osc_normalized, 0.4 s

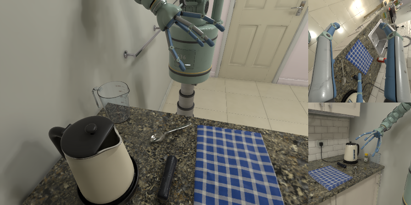R 438 150 296, -2 75 -66, 98 13 12, 182, tips 0 -100 192, 95 -31 192, 59 81 192, -59 81 192, -95 -31 192. Camera 1020 280 522, -68 -39 -63, -46 89 -5

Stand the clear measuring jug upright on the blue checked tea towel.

[0.234, -0.420, -0.070, -0.397, -0.136, -0.182, -1.00, 0.000, 0.000, 0.000, 0.000, 0.000, 0.000, 0.000, 0.000, 0.000, 0.000, 0.000, 0.000, 0.000, 0.000, 0.000]
